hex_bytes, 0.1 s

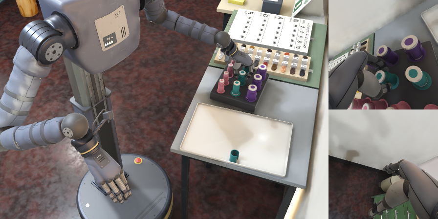R -176 952 616, 0 100 0, 74 0 -67, 96, tips 15 -12 123, 21 106 124, 4 106 125, -13 107 122, -28 104 102. L 331 1141 1309, 2 100 1, -100 2 3, 27, tips 15 -24 124, 25 -65 125, 6 -67 124, -10 -43 56, -22 -42 51. Base. Camera 1234, -2 72 69, 100 3 0

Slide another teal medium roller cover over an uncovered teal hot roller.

800800800800800800000800800800800800800800800800800800800800800800800800800800800800E02800800800800800800800800800800800800800800800800800800
